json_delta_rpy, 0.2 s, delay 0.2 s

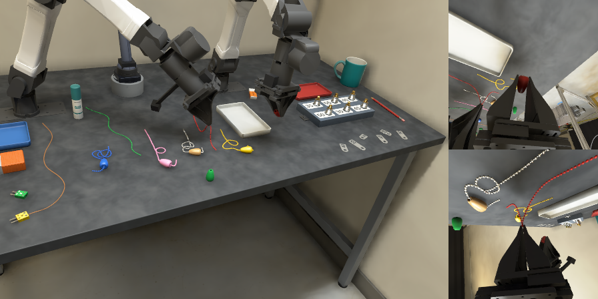R 346 114 67, 37 64 -68, -85 53 3, 3. L 396 305 96, 7 -11 -99, 95 31 3, 19. Camera 1101 -306 582, -69 44 -57, 46 88 12

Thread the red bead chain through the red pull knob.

{"right": {"position": {"x": 0.6, "y": 1.4, "z": 9.0}, "rotation": {"roll": 0.8, "pitch": -1.0, "yaw": 5.6}}, "left": {"position": {"x": -19.7, "y": -24.2, "z": -0.8}, "rotation": {"roll": -11.2, "pitch": -3.9, "yaw": 1.9}, "grip": 0.24}}
